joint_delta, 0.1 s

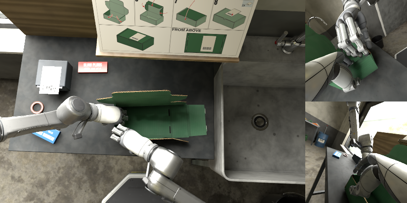R joints 4 17 -53 113 14 -39 8, 434 89 80, 14 42 -90, 57 70 42, 41, tips 14 22 134, 25 79 135, 6 80 135, -11 80 131. L joints 63 47 -114 87 -16 15 69, 514 116 24, 0 -7 -100, -3 100 -7, 4, tips 17 -42 132, 26 -61 135, 7 -62 134, -11 -61 130. Torso joints 863. Base. Camera 381 -25 1079, 20 0 -98, 1 -100 1

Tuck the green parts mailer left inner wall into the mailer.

R504506495492511511494501t500500500r500499500 L496500502499499499497496t491482493i498511496m499505498r500503499 B500500500
